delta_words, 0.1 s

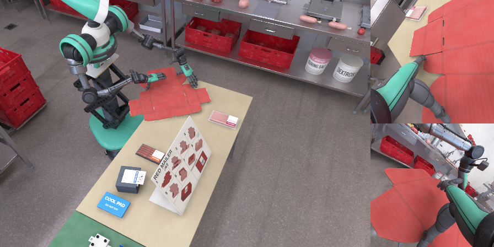R -207 1309 1483, 23 95 20, 73 -30 61, 96, tips 16 -36 107, 21 130 107, 4 131 108, -13 131 104, -31 124 85. L 7 1312 1526, -14 98 13, -69 -19 69, 96, tips 22 31 114, 26 -142 98, 2 -155 100, -18 -145 98, -38 -123 85. Base. Camera 2119, 1 77 64, 100 -1 0

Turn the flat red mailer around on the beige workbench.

R right 6 away 35 tipaway 0t500500499i500500500m500500500r500499499l500501499 L right 5 down 4 near 22 tipaway 1 tipleft 1t500500500i500499499m507495493r500500500l500500500 B500500500
